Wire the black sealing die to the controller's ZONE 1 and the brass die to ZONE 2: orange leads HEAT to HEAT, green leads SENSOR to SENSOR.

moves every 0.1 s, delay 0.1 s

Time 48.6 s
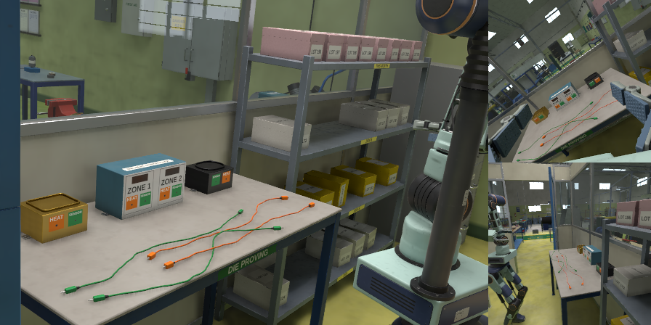C515 R633562627421509560559535573138e637496549

hold
B503499502
B512497507
B524495513
B535493520
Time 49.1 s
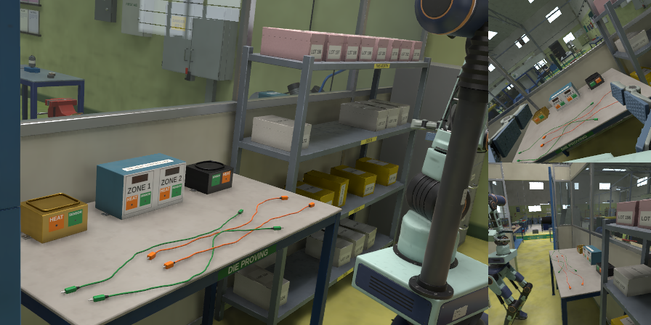C515 R631562630420509559558535574138e636496551

B544491525
B552490530
B558489533
B561488535
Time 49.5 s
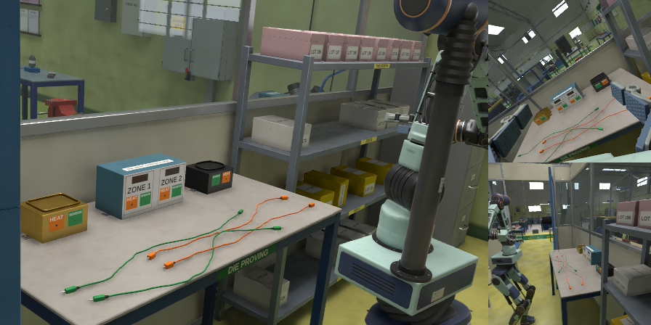C515 R614562650415509552552535578138e626496568

B563488536
B562488536
B558489533
B553490530
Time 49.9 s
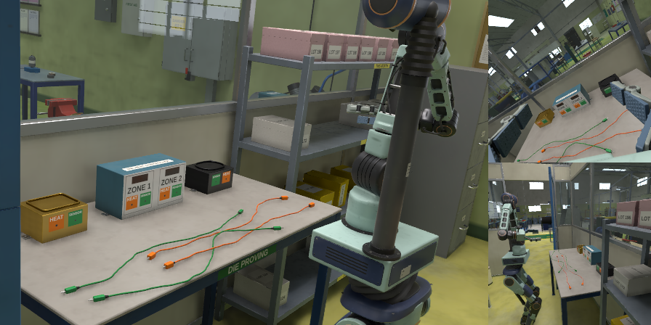C515 R588562673410509542543535583138e610496594

B545491526
B535493521
B525495515
B513497508
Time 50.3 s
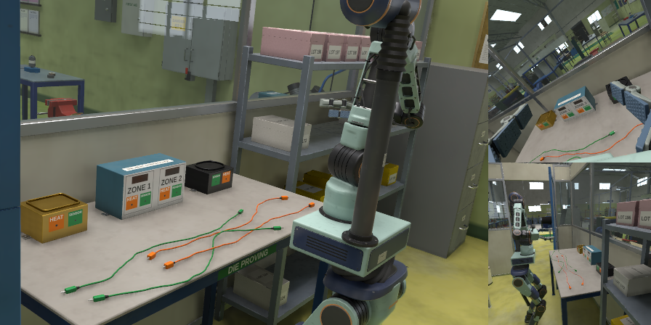C515 R570562687407509536537535586138e597496611

hold
hold
hold
hold
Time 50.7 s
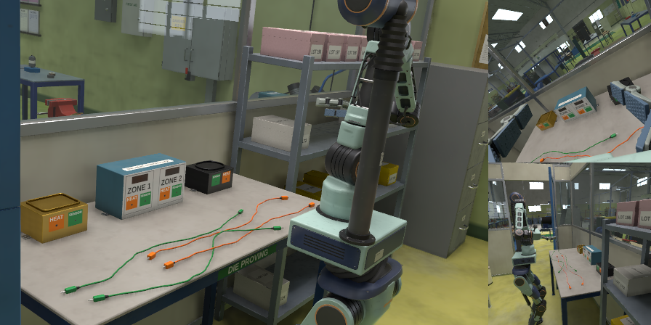C515 R569562688407509535536535587138e594496614

hold
hold
R492506495500497498460
R483512490501493497460
R472519485501490495460
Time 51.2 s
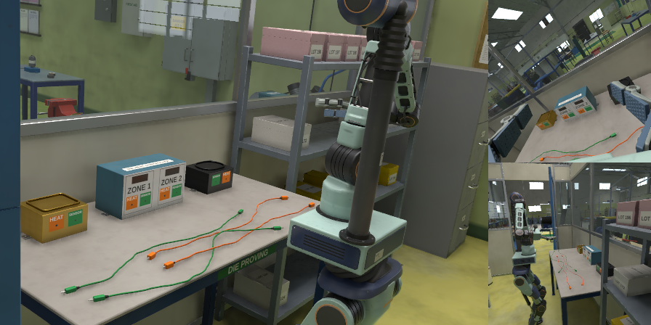C515 R567563687406511533535534587138e594496614

R465525480501487493460
R462527478502485492460
R463528478503485492460
R462528478503485493468
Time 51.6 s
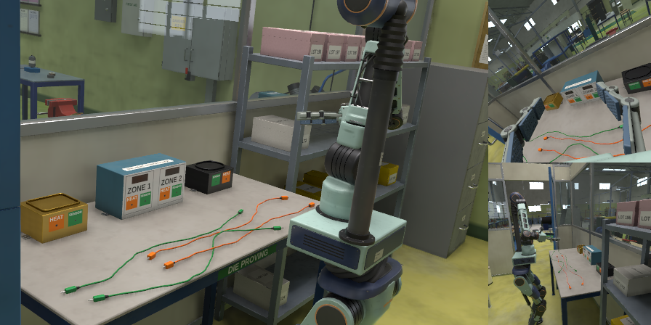C515 R552573680403519515521530593092e593496616

R461528477503484493500
R462528478503484492500
R462527478504485493500
R462527478505485493500
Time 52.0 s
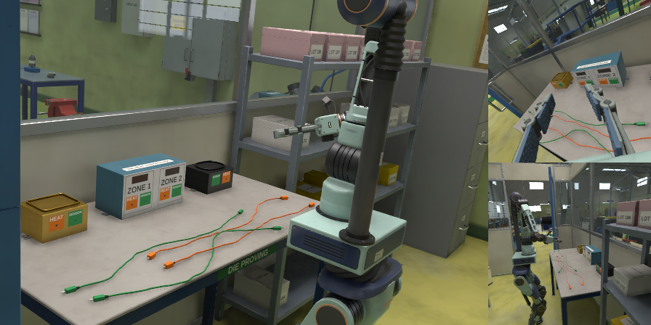C515 R535586671405529493500524597060e593497622

R462527478505485493500e500505518
R462528478505485494500e500507522
R464527479505485494500e496508525
R462527478506484494500
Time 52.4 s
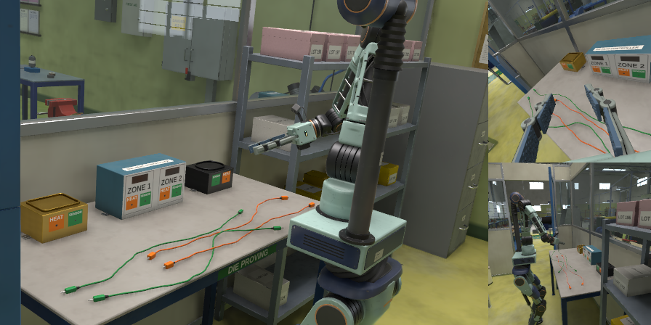C515 R518598661412539473479519596060e593500631

R462528478506485495500
R462528478506485495500
R463527479507485495500
R462528479507485496500
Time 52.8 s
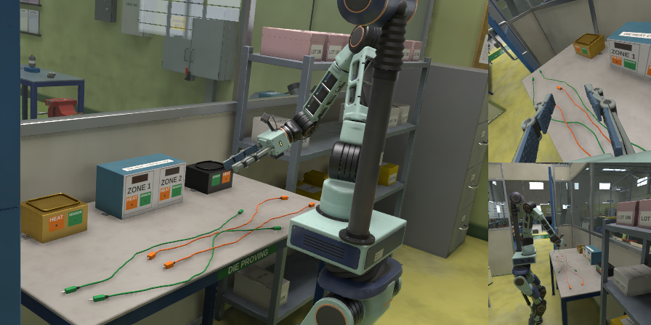C515 R501611652424549456457514589060e589506645

R463528479507485496500
R463528479507484496500
R463527479507485497500
R464527479508485497500e459522515
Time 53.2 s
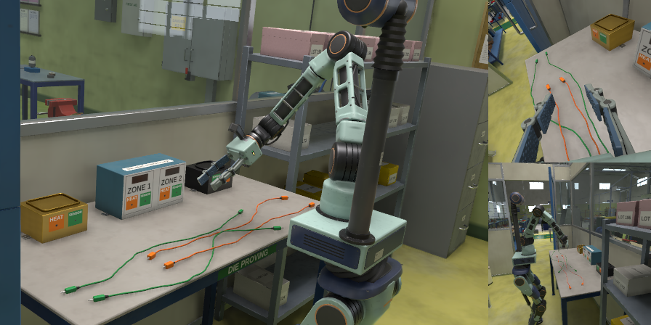C515 R484623643440558444437509577060e575514658

R465527479508485498500e457521509
R464527479508484498500e452522504
R465527480508485498500e451522498
R469526477507485499500
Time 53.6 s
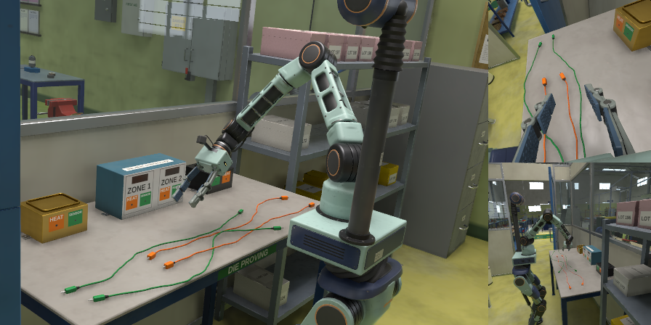C515 R468635634458566438420504559060e555524664

R476524476507486500500
R484519478506489500500
R491513483504493500500
R497507491502497500500
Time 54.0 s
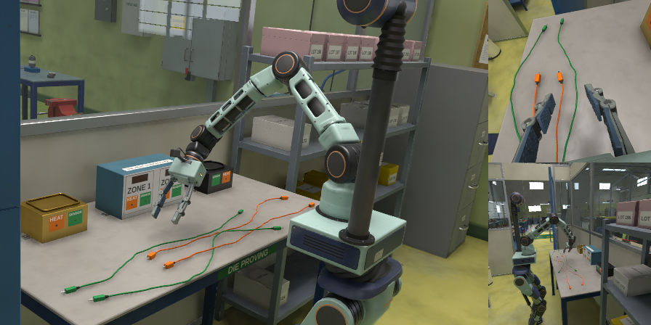C515 R456645624472573437409501541060e537533661

hold
hold
hold
R497507493
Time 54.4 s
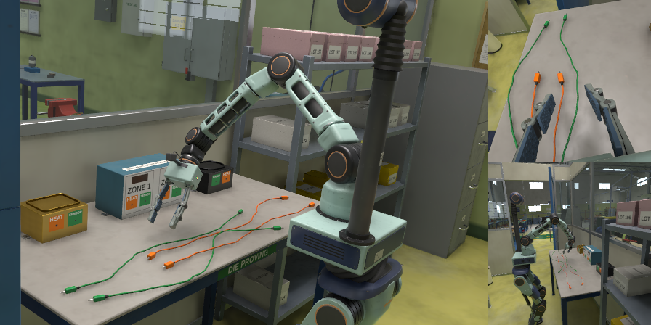C515 R455647622474574438408500538060e535533660

R494515486
R493518483
R493515485
R496508491
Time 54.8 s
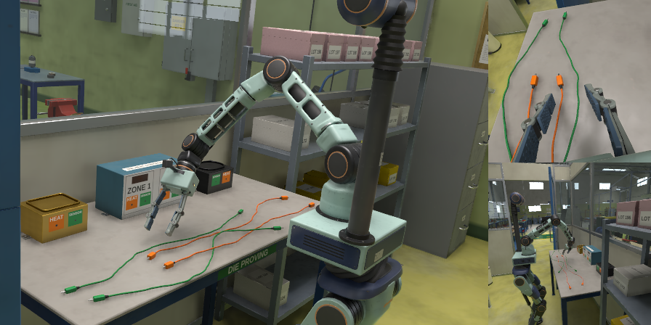C515 R453652618474574438408500538060e531537660

hold
hold
hold
hold
